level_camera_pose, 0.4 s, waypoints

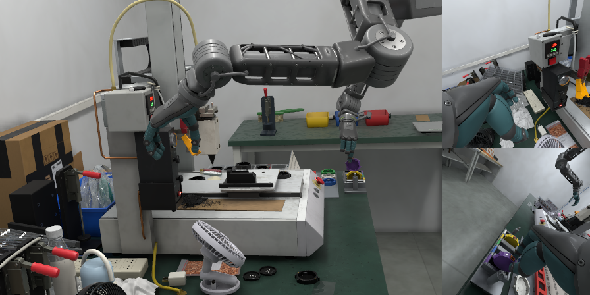R 444 546 1908, -12 99 -9, -18 -11 -98, 2, tips 15 35 125, 16 58 126, 7 45 67, -10 41 59. L -114 261 1091, 5 94 33, 99 0 -16, 60, tips 15 -9 125, 21 -84 125, 5 -84 125, -13 -85 122. Base. Camera 629, -2 24 97, 100 7 0
R611636727488599491482489402002t500500500i500500500m500500500r500500500 L472565523505594533599500484060t500500500i500500500m500500500r500500500 B500500500

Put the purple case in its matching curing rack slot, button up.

R611639727488599491482489402000t500508498i501492498
